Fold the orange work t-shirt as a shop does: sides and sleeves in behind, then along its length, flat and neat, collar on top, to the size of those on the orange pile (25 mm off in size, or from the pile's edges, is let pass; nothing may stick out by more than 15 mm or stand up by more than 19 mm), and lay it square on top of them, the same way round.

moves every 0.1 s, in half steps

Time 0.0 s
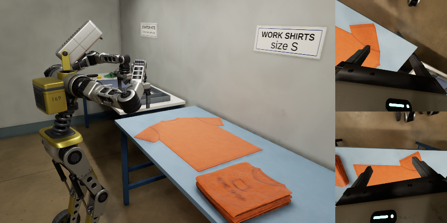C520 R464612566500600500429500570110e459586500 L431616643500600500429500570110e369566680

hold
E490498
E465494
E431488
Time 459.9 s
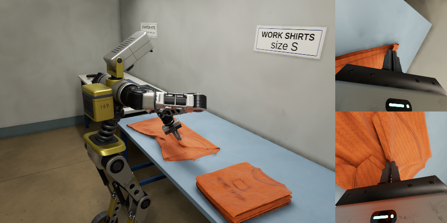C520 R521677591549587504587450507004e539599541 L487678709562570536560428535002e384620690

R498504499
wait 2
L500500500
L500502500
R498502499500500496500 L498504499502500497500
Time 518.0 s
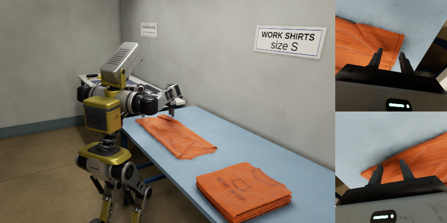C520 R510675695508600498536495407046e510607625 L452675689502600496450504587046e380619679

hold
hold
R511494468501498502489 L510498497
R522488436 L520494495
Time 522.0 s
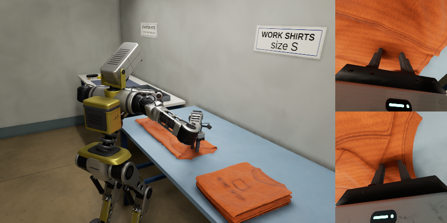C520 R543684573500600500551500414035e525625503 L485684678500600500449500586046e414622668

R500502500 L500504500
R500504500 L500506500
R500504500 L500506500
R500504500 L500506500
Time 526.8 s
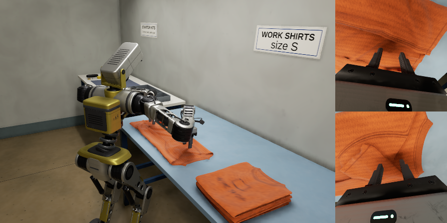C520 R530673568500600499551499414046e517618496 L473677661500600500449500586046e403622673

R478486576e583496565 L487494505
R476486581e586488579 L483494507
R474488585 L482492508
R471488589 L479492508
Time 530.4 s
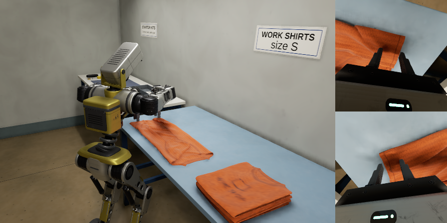C520 R482678693502600496551495414046e503611628 L444678672502600496449504586046e371622678

L497506499
hold
hold
hold
R498502501 L498502504
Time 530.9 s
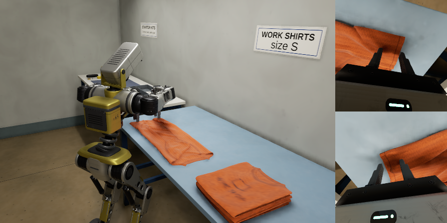C520 R482679694502600496551496414046e502612628 L444678672502600496449504586046e371623678

R497504502 L496506505
R494506501 L494510506
R495508503 L494512506
R497512502499502498500 L496512505
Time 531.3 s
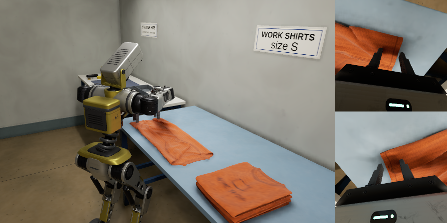C520 R481680694502600496551495414046e500613628 L443680673502600496449504586046e369624678

R498514501 L497514502
R500514500502500499500 L498516501
R500512500 L498514501
R500508500
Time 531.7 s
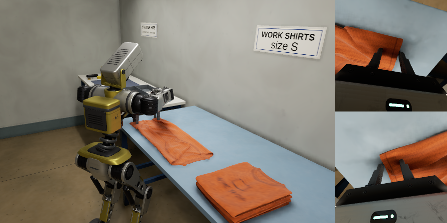C520 R481683694503600496551495414046e500614629 L442683673502600496450504586046e369625677

L500502500
hold
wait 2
R500504500 L500502500
R500506500 L500504500
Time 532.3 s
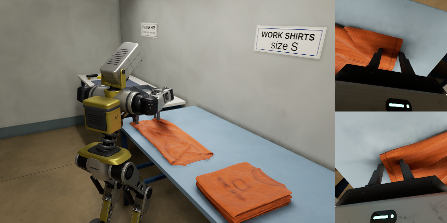C520 R481684694503600496551495414046e500615629 L442683673502600496449504586046e369625677

R499508498 L500504500
R499508498 L500502500
R500508500 L500502500
R500508500 L500504500
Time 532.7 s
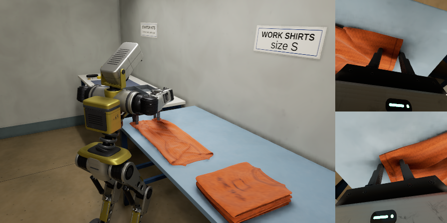C520 R481685694503600496550495414046e499615629 L442684673502600496449504586046e369625677

hold
L501504502
hold
L500502500
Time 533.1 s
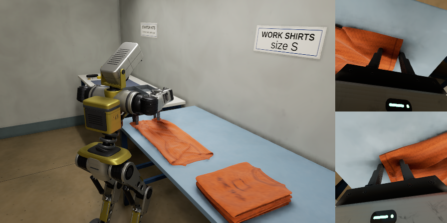C520 R481685694503600496550495414046e499615629 L442685673502600496450504586046e369626677

L500502500
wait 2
R502508499500500500497 L502502499500500500497
R502508496 L502502496
R505506492 L503502494500500500497
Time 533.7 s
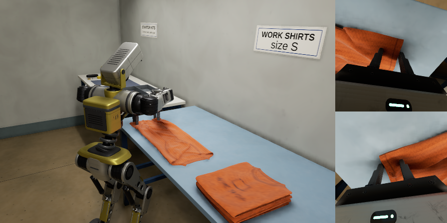C520 R481685694503600496550495414045e500615629 L442685673502600496449505586041e369626677

R505506492 L503502494
R505506492 L506504494500500500497
R505506492501500502497 L506504494
R505508492 L505504492500500500497
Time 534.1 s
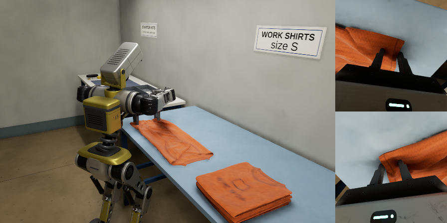C520 R482685692503600496550496414039e502615628 L443685671503600496449505586035e370626677

R506508494500500500497 L505504492
R507508491 L503504494498500501497
R507508491500500500497 L505506492
R505508492 L505506492500500500497
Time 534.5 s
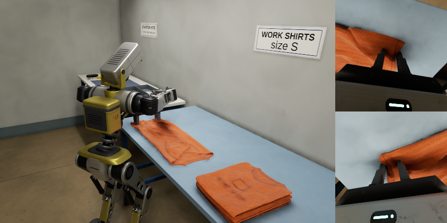C520 R483685691503600496550495414033e505614627 L444685670503600496449505586028e371626677

R506508494498500501497 L504506491
R506508494 L503506494501500502497
R504508495500500500497
L499506498500500500497
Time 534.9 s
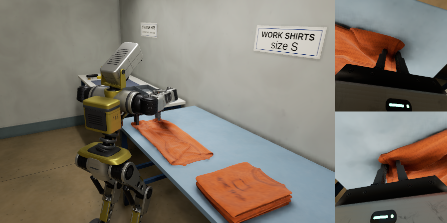C520 R483685690503600496550495414027e506614626 L445685669502600496449504586022e372627677

R502508499500500500497
L498506501498500501497
R501508502500500500497
L498506501501500502497
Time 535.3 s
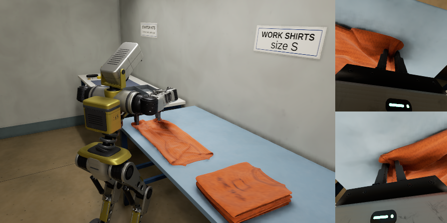C520 R484685690503600496550495414022e506614626 L445685669503600496449505586017e372627677

R501508502501500502497
L498506501500500500497
R500508500500500500497
L498506501501500502497
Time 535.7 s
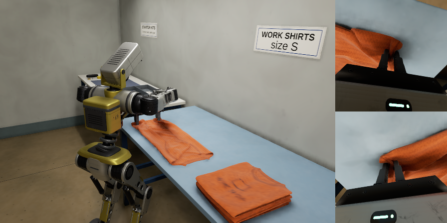C520 R484685690503600496550495414017e506614626 L445685669503600496449505586014e371627677

R498508501500500500497
L498506501498500501497
R499510503501500502497 L498506501498500501500
L499506503501500502497
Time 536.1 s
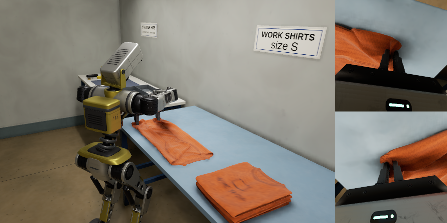C520 R484685690502600496550495414013e506614626 L445685669502600496449505586011e372627677

R500508500500500500497
L498506501500500500500
R500510500500500500497 L498506501500500500497
hold
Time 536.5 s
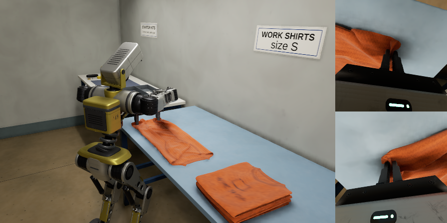C520 R484685690503600496550495414009e506614626 L445685669503600496449504586008e372627677

R500510500500500500495
R500510500500500500495
L500506500
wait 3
R502500499501500502500 L500496500
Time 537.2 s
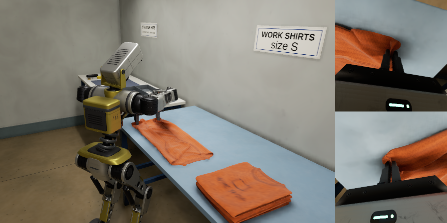C520 R483685690503600496550495414005e506614626 L445685669502600496449504586008e372627677

R502488499504500502500 L501486497501500502500
R503478498504500502500 L502476496
R504470495505500504500 L504470495503500501500
R505468492505500504500 L504468495503500501500
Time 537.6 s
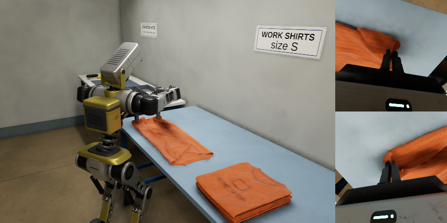C520 R484680689500600499550499413005e510611624 L445679668502600498449503586008e373625678

R507466491505500504500 L505466492502500503500
R507464489506500503500 L509464488
R510464485506500503500 L509464483503500501500
R513464478505498504500 L511464479504500502500
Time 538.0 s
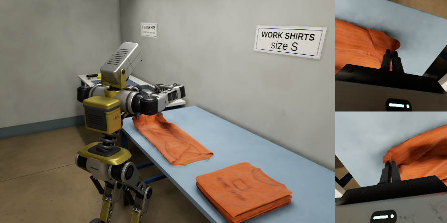C520 R486672686498600504550505414005e517607620 L447671665500600500449500586008e375621679

R515466475505500504500 L515466475504500502500
R518470471508500505500 L519470470504500502500
R519476465508500505500 L520476467
R523482463508500505500 L523482463502500503500
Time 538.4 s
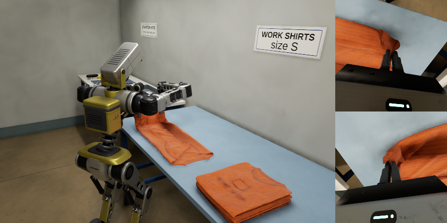C520 R490665679495599510550511414005e527603613 L451665658498600502449498586008e382618679

R523488461506500506500 L523488461504500502500
R525492460506500506500 L524492458
R526496457506500503500 L526498457503500501500
R526500457506500503500 L526500457504500502500e548492490
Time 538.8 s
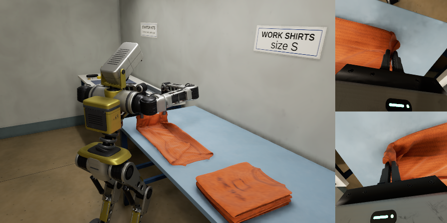C520 R495664670492599515550517415005e536602602 L456664649497600505449495586008e392617677

R526504457508500505500 L526502457504500502500
R526504457506498506500 L526502457504500502500
R524502458506498506500 L524502458
R523500461506500503500 L523500461503500501500e542484484
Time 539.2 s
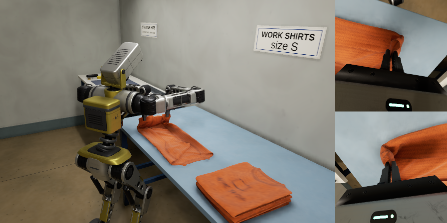C520 R501664661488597520549524416005e544603590 L462664640495600507449492586008e402616674

R524502462506500503500 L524500462503500501500e544472483
R523502463505500504500 L523500463503500501500e543478482
R521502464506500506500 L521502464501500502500e538488482
R520500467506500503500 L520500467501500502500e537492480
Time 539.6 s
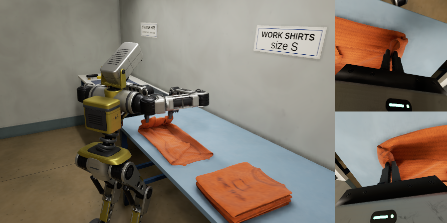C520 R506665653485596525549529417005e548605578 L467664632494599509449489586008e411611671

R518502468506500503500 L518500468503500501500e536502479
R518500471505500504500 L516500472503500501500e529498483
R517502474504500502500e505502462 L514502473e527500482
R515500477504500502500 L515500477501500502500
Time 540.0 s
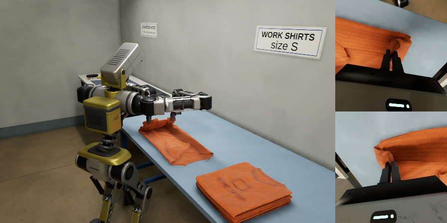C520 R510665647483594528548533419005e551606568 L470664626493599511449487585008e418611667

R510498482504500502500 L512500481
R506502487 L505502488
L502500496502500499500
hold
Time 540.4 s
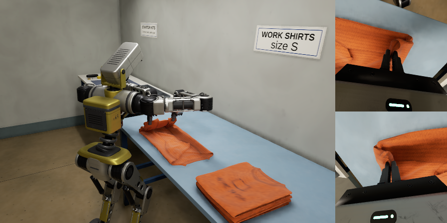C520 R511665644482594529548534419005e551606563 L472664624493599512449486585008e421611664

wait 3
R499500503 L498500501 B500500499
B500500498
R498500501 B500500497
R498500501500498500500 L498500501 B500500496
R498500504 B500500494
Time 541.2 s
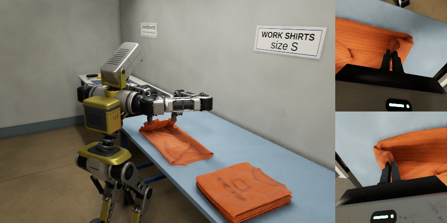C520 R511665644482594529547534419005e551606563 L472664623493599512450486586008e421611665

R496500505 L498500504500498500500 B500500493
R494500506500498500500 L496500505 B500500493
R494500509 L495500503500498500500 B500500492
R492500510500496500500 L495500503500496500500 B500500491
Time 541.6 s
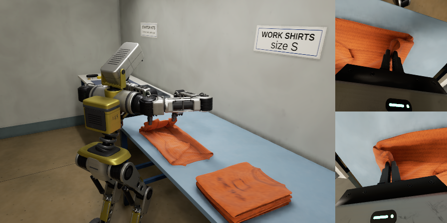C520 R511665644483594529547534418005e551606562 L472664623493599512451486586008e423611665

R492500510 L494500506 B500500490
R492500510501496502500 L493500507499496503500 B500500489
R490500511 L493500507 B500500488
R489500512502496499500 L493500507500496500500 B500500487
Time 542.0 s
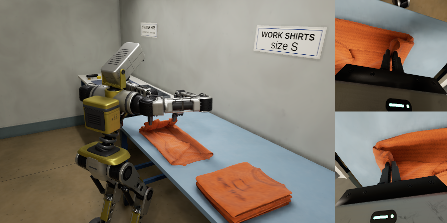C520 R512665643482594530546535418005e550606560 L472664623492599512452486586008e425612666

R489500515502496499500 L491500508502496499500 B500500486
R487500516500496500500 L491500509500494500500 B500500485
R487500517500494500500 L491500509500494500500 B500500484
R486500518500494500500 L490500510500494500500 B500500483
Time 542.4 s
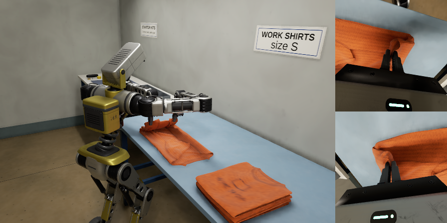C520 R513665642483594530546534418005e549606559 L473664622493599512452486587008e427612668

R484498519500494500500 L488498511500494500500 B500500483
R483500521500494500500 L489500511500494500500 B500500482
R483500521500494500500 L487500513500494500500 B500500481
R482500522501492502500 L486500511500494500500 B500500481
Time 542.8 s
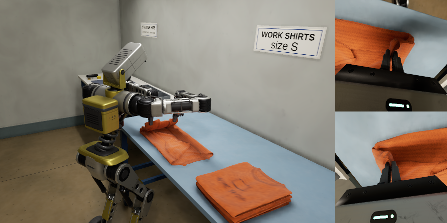C520 R513665642484594530545534417005e548606558 L473664622493599512453486587008e429612670

R480500522501492502500 L488500513500492500500 B500500480
R481500524500494500500 L488500513500492500500 B500500479
R482500524500492500500 L485500513500492500500 B500500479
R479500525500492500500 L484500515500492500500 B500500478
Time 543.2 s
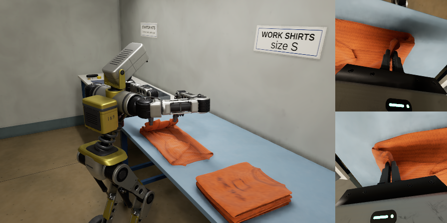C520 R513665641483594530545534417005e546606557 L474664622493599512453486587008e432612672

R480500525500492500500e494490531 L484500515501492501500 B500500478
R480500525500492500500e494494531 L484500515501492501500 B500500477
R479498527500492500500e493498533 L485500516500492500500 B500500477
R477500528500492500500 L485500516500492500500 B500500477
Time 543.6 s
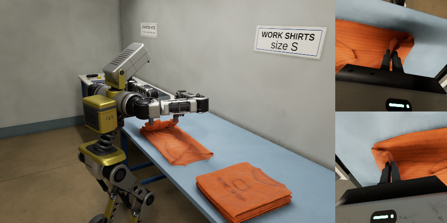C520 R514665640483594530544534417005e544605555 L474664621493599512454486588008e436612674

R476500529503490500500 L484500515500490500500 B500500476
R476498530503490500500 L484498515500490500500 B500500476
R478500529500492500500 L484500516500492500500 B500500476
R478500531500492500500 L483500517500492500500 B500500475
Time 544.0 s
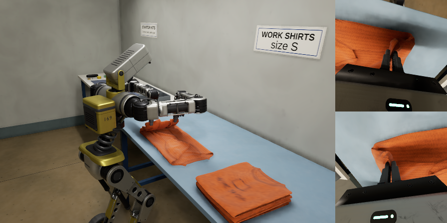C520 R514665640484594530544534417005e541606554 L474664621493599512454486588008e440613676

R477500530500490500500 L482500516500490500500 B500500475
R476500529500490500500 L482500517500490500500 B500500475
R476500530500490500500 L483500517499490502500e480492518 B500500475
R477500530500490500500 L483500517499490502500e480494515 B500500475
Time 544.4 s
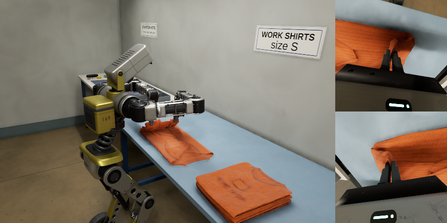C520 R514665640484594530544534417005e538607553 L474664621493599512454487588008e444612678

R477498531502492501500 L483500518502490501500 B500500475
R475500532502492501500 L482502517500490500500 B500500475
R474504531500490500500 L481502519500490500500 B500500475
R475498531500490500500 L482498519500492500500 B500500476
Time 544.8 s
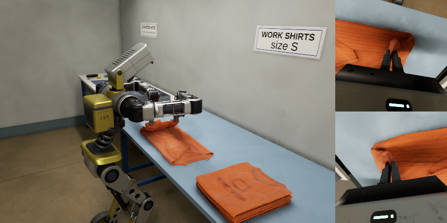C520 R515665639484594531543535417005e535606552 L474664621493599512454486588008e448613680

R476498530500490500500 L483500518500492500500 B500500476
R477500531500490500500 L483500516500490500500 B500500476
R477500531500492500500 L483500516500490500500 B500500476
R477500529500492500500 L483500516500490500500 B500500476
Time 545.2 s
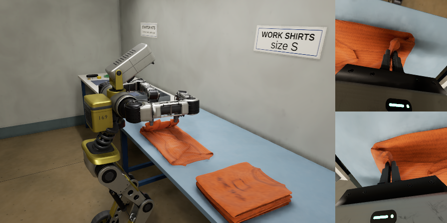C520 R515665639484594530543534416005e531607551 L474664621493599512455486588008e451613681

R476500528502490501500 L483500517502490501500 B500500477
R476500529502490501500 L484500517502492501500 B500500477
R479500530500492500500 L484500517500492500500 B500500478
R480500529501492498500 L484500517500492500500 B500500478
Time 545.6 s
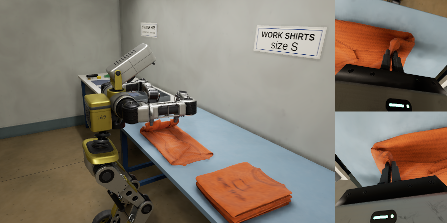C520 R515665639483594530543535417005e527608551 L474664621493599512455486588008e455613682

R478500528501492498500 L485500516500492500500 B500500479
R480498527500492500500 L484500515500490500500 B500500479
R478498526500492500500 L485500514500490500500 B500500480
R479500527500492500500 L485500514500492500500 B500500481
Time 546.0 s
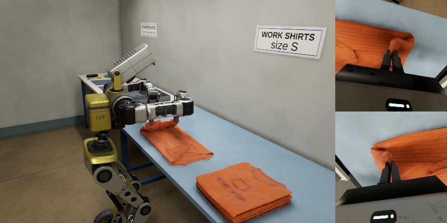C520 R515665639484594530543534417005e524608551 L474664621493599512454486588008e458613683

R482500526500492500500 L485500514500494500500 B500500481
R482500524502492501500 L487500515500494500500 B500500482
R481500522502492501500 L488500513500492500500 B500500483
R482500522500494500500 L486500513500492500500 B500500484
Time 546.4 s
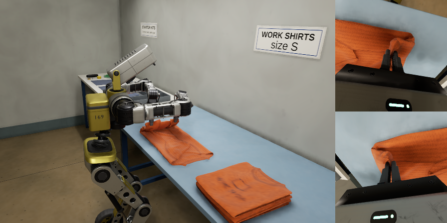C520 R514665640484594531544535417005e520609551 L474664621494599512454486588008e461613684

R482500522500494500500 L486500513500494502500 B500500484
R483500521500494500500 L489500512500494502500 B500500485
R485500519500494500500 L490500510500494500500 B500500486
R486500519500494500500 L490500510500494500500 B500500487
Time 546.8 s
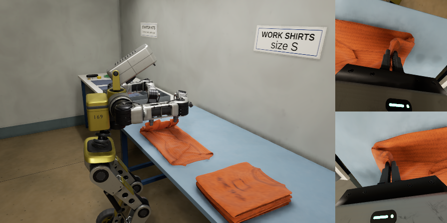C520 R514665640484594530544534417005e517609551 L474664621493599512454486588008e463613685

R486500518500494500500 L490500510502494500500 B500500488
R489500516500496500500 L490500510502494500500 B500500488
R489500516500496500500 L492500509500496500500 B500500489
R489500514500496500500 L493500507500496500500 B500500491
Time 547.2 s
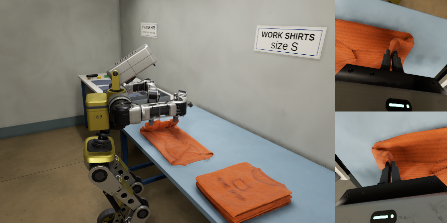C520 R514665640484594530544534417005e514609552 L474664621493599512454486588008e465613686

R489500514500496500500 L493500507500496500500 B500500492
R490500513500496500500 L493500507500496500500 B500500493
R492500511502496500500 L493500507500496500500 B500500493
R493500509502496500500 L495500505 B500500494
